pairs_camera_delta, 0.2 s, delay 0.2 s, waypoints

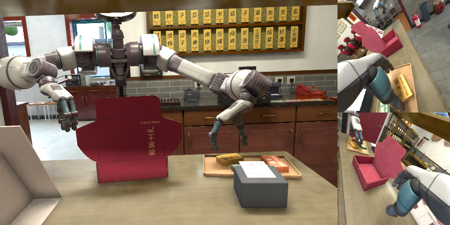R -379 48 917, 13 99 8, 65 -2 -76, 66, tips 21 15 153, 30 101 155, 6 101 155. L 234 119 943, 7 100 7, 96 -9 26, 108, tips 21 7 153, 30 -122 155, 6 -122 154. Base. Camera 386, -4 -98 -19

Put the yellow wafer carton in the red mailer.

R: position x=+0 y=+0 z=+0 grip=-1 thumb thumb_x=+0 thumb_y=+0 thumb_z=+0 index index_x=+0 index_y=+0 index_z=+0 middle middle_x=+0 middle_y=+0 middle_z=+0 | L: position x=+3 y=+43 z=+8 rotation rx=-0.1 ry=+0.0 rz=-0.1 thumb thumb_x=+0 thumb_y=+0 thumb_z=+0 middle middle_x=+0 middle_y=+0 middle_z=+0 | base forward=+0 left=+0 turn_left=+0.0
